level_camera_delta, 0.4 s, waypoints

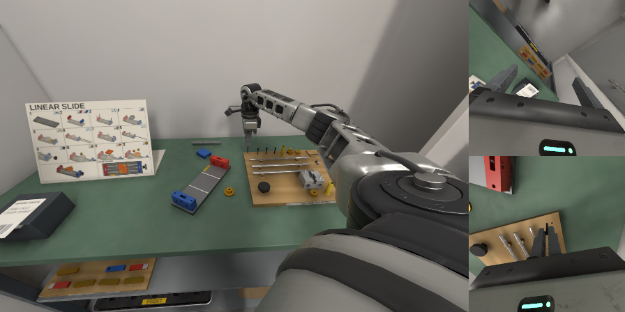R 59 354 586, 0 100 1, -3 -1 100, 7. L -451 143 12, 0 100 0, -73 0 -68, 110. Base. Head -43 36. Camera 445, 0 59 81, 100 0 0

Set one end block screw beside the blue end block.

R411474371499526500493 L500500500 B500500500
